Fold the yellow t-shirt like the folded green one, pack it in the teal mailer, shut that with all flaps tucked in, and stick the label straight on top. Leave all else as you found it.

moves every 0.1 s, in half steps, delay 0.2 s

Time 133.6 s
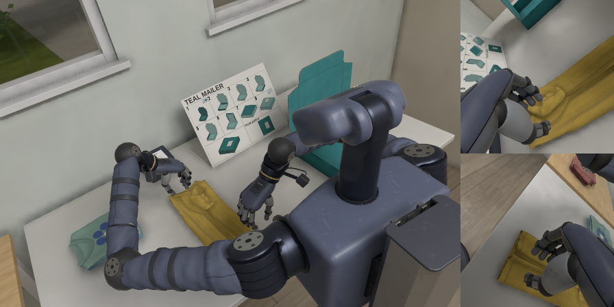C540 R493695402500600500418500443030t515525625i521569625m504569625r487570621l472572609e568671469 L430689439500600499418500443033t515477624i521430625m504429625r487430622l472427609e412669356

L528528527489500518500
R500500500 L530530527488500519500
L527536529486500521500
L526540526485500523500
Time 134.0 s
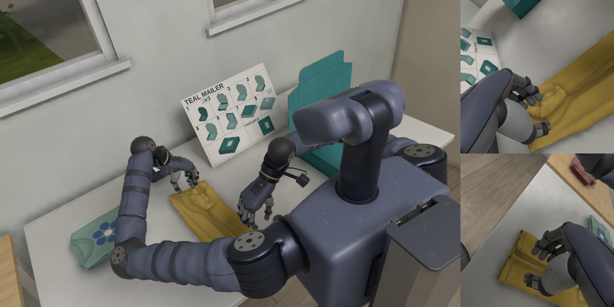C540 R494695402500600500418500443030t515525625i521569625m504569625r487570621l472572609e568671469 L435694444489599492418486444033t515477624i521430625m504429625r487430622l472427609e414669364

L523544521485500525500
L518552516488500521500
L512556510491500516500e512506522
L505560504495500509500
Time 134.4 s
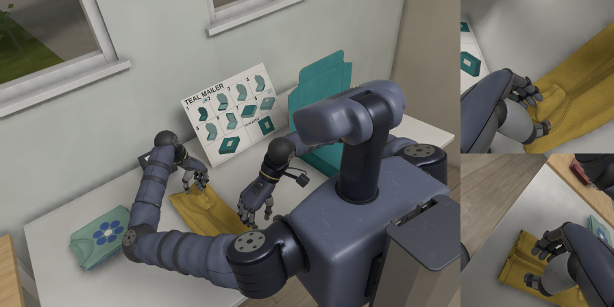C540 R494695402500600500418500443030t515525625i521569625m504569625r487570621l472572609e568671469 L439702449474595482422469446033t515477624i521430625m504429625r487430622l472427609e419670374

L497558497
L478540481
L459518467
L448506458
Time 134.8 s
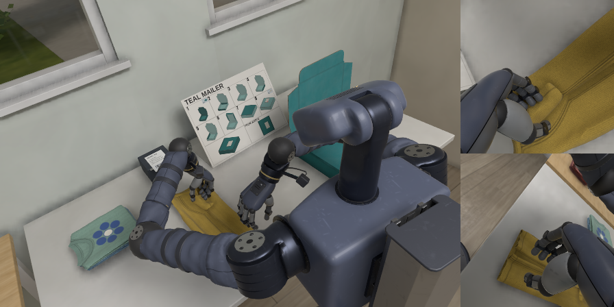C540 R494695402500600500418500443030t515525625i521569625m504569625r487570621l472572609e568671469 L441716450465590476426457448033t515477624i521430625m504429625r487430622l472427609e421673376

L446502455
L448496456501502498500
L454490458501502496500
L464470465505500489500
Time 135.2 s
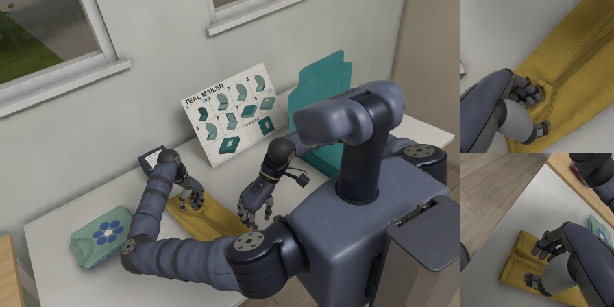C540 R494695402500600500418500443030t515525625i521569625m504569625r487570621l472572609e568671469 L432719443465591477426458448033t515477624i521430625m504429625r487430622l472427609e417673366

L477450472512500481500
L490444478514500479500
L501448484514500479500
L506452485512500479500
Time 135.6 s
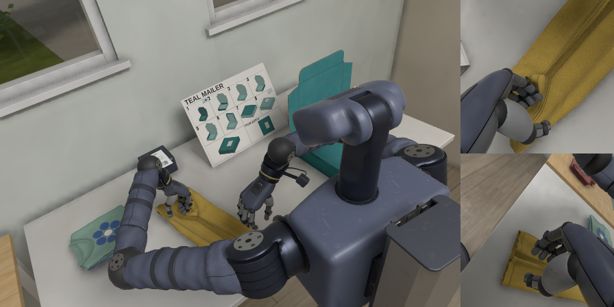C540 R494695402500600500418500443030t515525625i521569625m504569625r487570621l472572609e568671469 L422712434473594482422467447033t515477624i521430625m504429625r487430622l472427609e413671356

L509456484512500481500
L507458481511500482500
L507462481511500482500
L509466484509500484500
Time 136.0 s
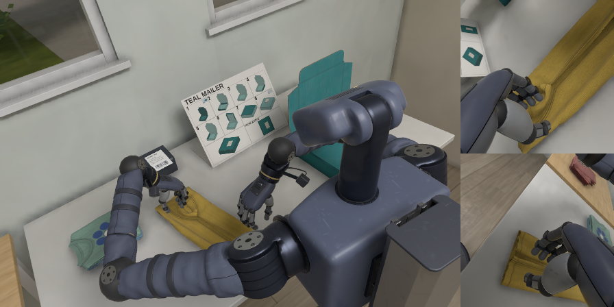C540 R494695402500600500418500443030t515525625i521569625m504569625r487570621l472572609e568671469 L424702431487599492418485444033t515477624i521430625m504429625r487430622l472427609e411669348

L506472485506500487500
L504484493504500493500e498490487
hold
hold
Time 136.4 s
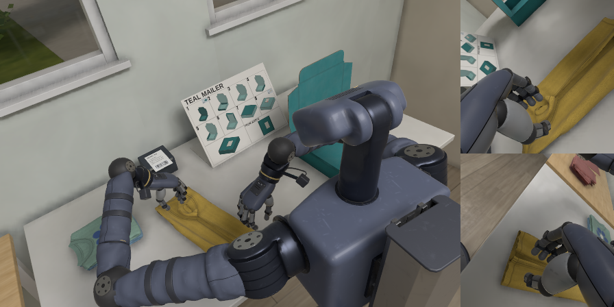C540 R494695402500600500418500443030t515525625i521569625m504569625r487570621l472572609e568671469 L426694427499600500417499444033t515477624i521430625m504429625r487430622l472427609e411668342

hold
hold
L505508512500496500500t500497500i500503500m500503500r500503500l500503500
L509520528500494500500t500492499m500502500
L511534541500492500500t500497500m500503500r500502500
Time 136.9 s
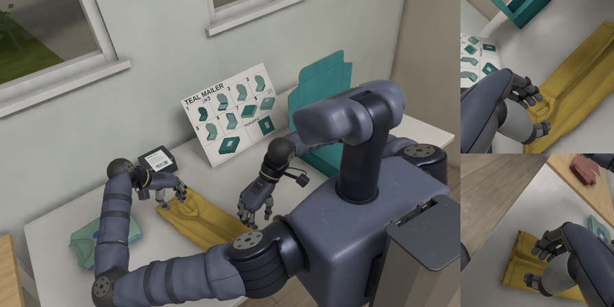C540 R494695402500600500418500443030t515525625i521569625m504569625r487570621l472572609e568671469 L426693427500600500417500444033t515477624i521430625m504429625r487430622l472427609e410667342

L513546549500490500500t500492498i500503499m500502499
L512556551500488500500t501485496i500508498m500505499
L511564547499488502500t500503501i500500501m500500501
L508568536i500497501m500499501
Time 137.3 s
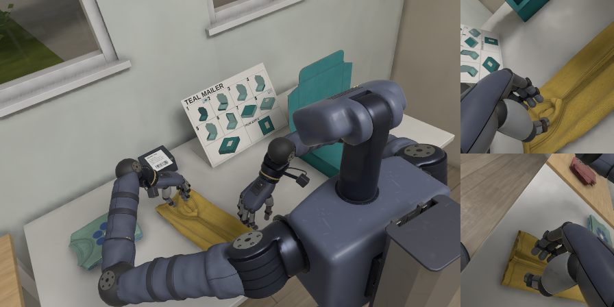C540 R494695402500600500418500443030t515525625i521569625m504569625r487570621l472572609e568671469 L428699434500600500420500439025t515472624i521432625m504432625r488432622l472430609e412670348

L503566524
L501554511
L499538502t500501500
L500520500
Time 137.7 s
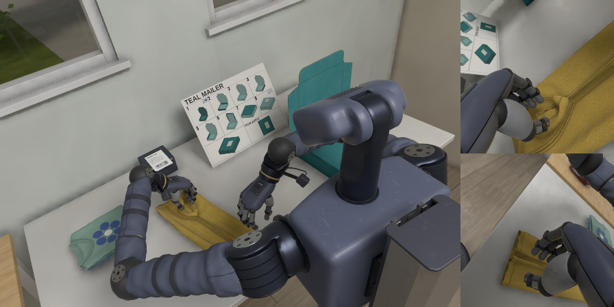C540 R494695402500600500418500443030t515525625i521569625m504569625r487570621l472572609e568671469 L430713443500600499424499435023t515472624i521433625m504433626r488432622l472430609e414677353

hold
hold
hold
Lt500495500i500503500m500505500r500505500l500504500
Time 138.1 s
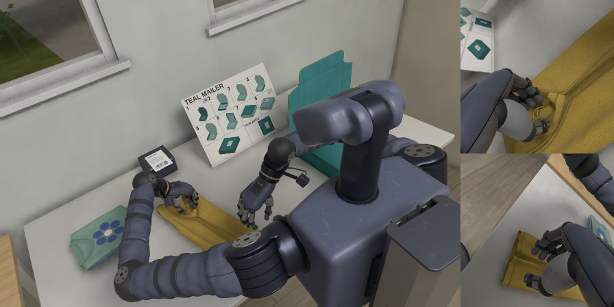C540 R494695402500600500418500443030t515525625i521569625m504569625r487570621l472572609e568671469 L430720444499600500424499435026t515474624i521433625m504433625r488432622l472430609e415679353

Li500504500l500505500
Lt500495500i500504500m500506500r500506500l500505500
Lt500495500i500504500m500506500r500506500l500505500
Lt500495500i500504500m500506500r500506500l500505500
Lt500495500i500504500m500506500r500506500l500505500
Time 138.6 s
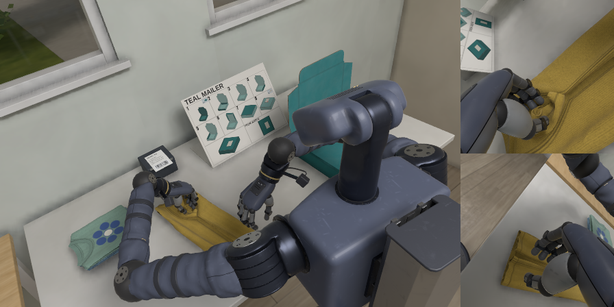C540 R494695402500600500418500443030t515525625i521569625m504569625r487570621l472572609e568671469 L430720444499600500424499435017t515469624i521436625m504438626r488437622l472435609e415679353

Lt500495500i500504500m500506500r500506500l501505500
Lt500495500i500504500m500506500r500506500l501505500
Lt500495500i500505500m500506499r500506499l500505500
Lt500494500i500505500m500507499r500506499l500505500
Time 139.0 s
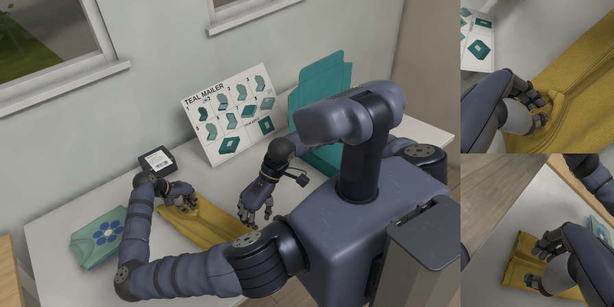C540 R494695402500600500418500443030t515525625i521569625m504569625r487570621l472572609e568671469 L430720444499600500424499435005t515463625i521441625m504446626r487445622l472441609e415679353

Lt500493499i500505500l500505500
Lt499492499i500506500r500502500l500505500
Lt499497499i500506499m501504498
Lt500494498i500505499
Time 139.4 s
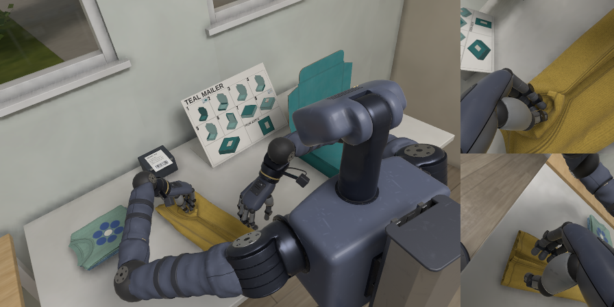C540 R494695402500600500418500443030t515525625i521569625m504569625r487570621l472572609e568671469 L430720444499600500424499435000t516461626i521446626m503450627r487452621l472447609e415679353

Lt501478492i499511496m501508496
Lt503462482i498518491m502512493
Lt506453472i497524487m502515491
hold
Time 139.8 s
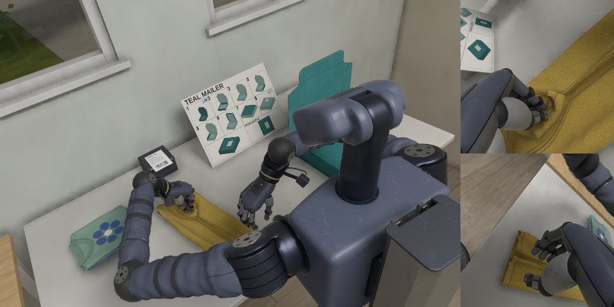C540 R494695402500600500418500443030t515525625i521569625m504569625r487570621l472572609e568671469 L430720444499600500424499435000t516461626i521448626m503450627r487453621l472451609e415679353

Lt505457474
hold
hold
hold
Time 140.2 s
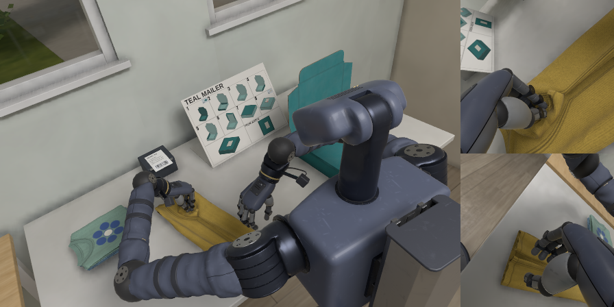C540 R494695402500600500418500443030t515525625i521569625m504569625r487570621l472572609e568671469 L430720444499600500424499435000t516457625i522446626m504451626r487453621l472451609e415679353

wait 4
L497488497504500495500
L493478494507500490500
L488478490508500486500
L483482487511500482500
L477490479515500475500t505458474
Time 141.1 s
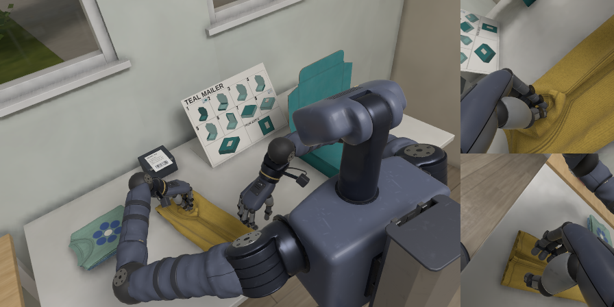C540 R494695402500600500418500443030t515525625i521569625m504569625r487570621l472572609e568671469 L429717444505600503424506435000t516457625i523446626m504451626r487453621l472451609e415679352

L470496473519500470500e499508460
L469500472522500469500
L472504475522500469500
L478512477519500472500
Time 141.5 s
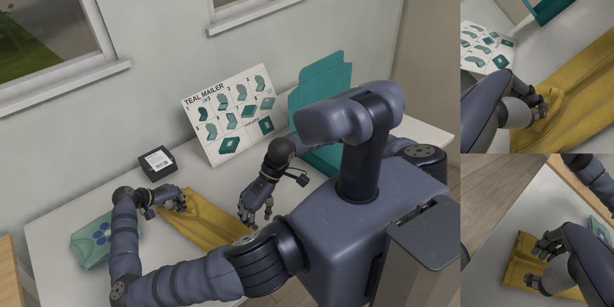C540 R494695402500600500418500443030t515525625i521569625m504569625r487570621l472572609e568671469 L424715439524596516428529437000t517457625i523446626m504451626r487453621l472451609e415680345

L480516482518500474500
L485518485514500479500
L491516489511500484500
L495510494505500491500
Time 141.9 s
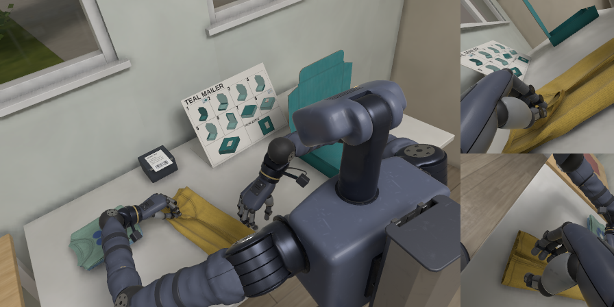C540 R494695402500600500418500443030t515525625i521569625m504569625r487570621l472572609e568671469 L420717435543585530436552443000t517456625i523446627m504450626r487453621l472451609e417685340

hold
hold
hold
hold
L498498499t504463478i496523489m501512493r500498501l500498500
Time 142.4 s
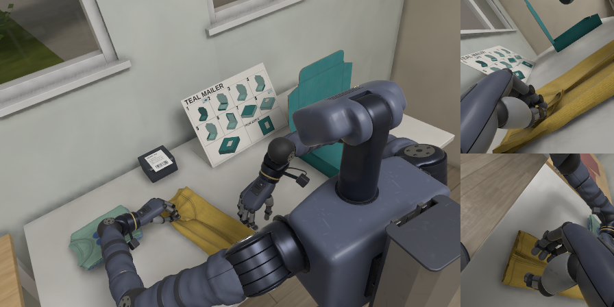C540 R494695402500600500418500443030t515525625i521569625m504569625r487570621l472572609e568671469 L419719434547582533439557445000t517456625i523446627m504450626r487453621l472451609e418688340

Lt501484491i498507496m500500497r500491501l499492501
L499498498t498510499i499491499m499489498r499479502l499482501
L499498498t497520500i498484500m498484499r500485500l500481500
L497498497t497523501i498485499m499484499r501492499l501488499
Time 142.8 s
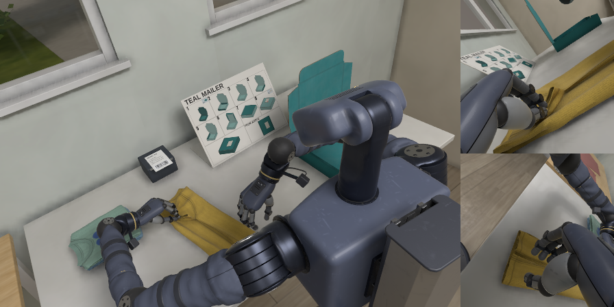C540 R494695402500600500418500443030t515525625i521569625m504569625r487570621l472572609e568671469 L419719434547582533439557445000t518456624i523445626m505447626r487447622l472445610e418687340

Lt499514501i499491499m500489500r501494499l501494499
L499498498t500504500i500499499m500496500
L499498498m500500501
L499498498t500499500
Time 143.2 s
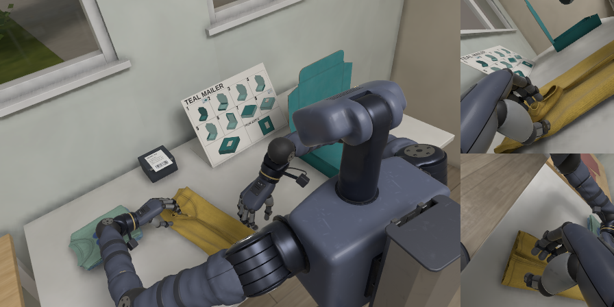C540 R494695402500600500418500443030t515525625i521569625m504569625r487570621l472572609e568671469 L418718433547582533439557445031t515476624i521429625m504431625r488434622l472430609e418687340

Lt500498500i500499500m500499500r500502500l500502500
L498500499t500494499i500501500m500500499r500504500l500504500
Lt501490498i500503499m500502499
Lt501490498i500504500
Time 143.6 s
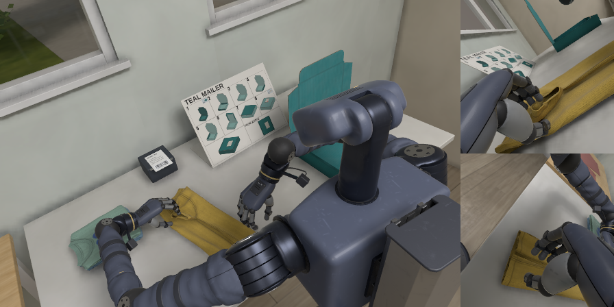C540 R494695402500600500418500443030t515525625i521569625m504569625r487570621l472572609e568671469 L418718433547582533439557445031t515476624i521430625m504430625r488430622l472429609e418687340

Li500503500
Lt499508502i500498501m500499501r500496500l500496500
R502500507500504500500 L499490498499502502500
R507500519500510500500 L493478494496502505500
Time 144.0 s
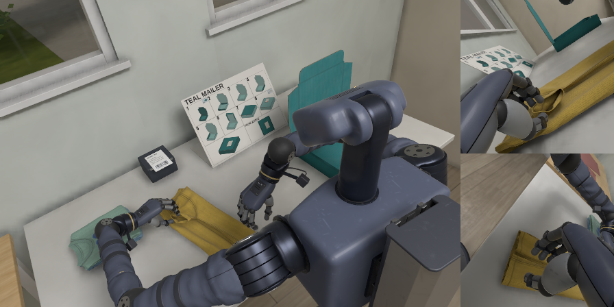C540 R494695402500600500418500443030t515525625i521569625m504569625r487570621l472572609e568671469 L418718433547582533439557445017t516465622i521434625m504432624r488434622l472432609e418687340

R510498530500514500500 L492468491495500509500
R512498537500518500500 L492462491493500510500
R515498542500522500500 L494458492492500512500t500501500
R518500547500526500500 L498458493490500514500e486466490
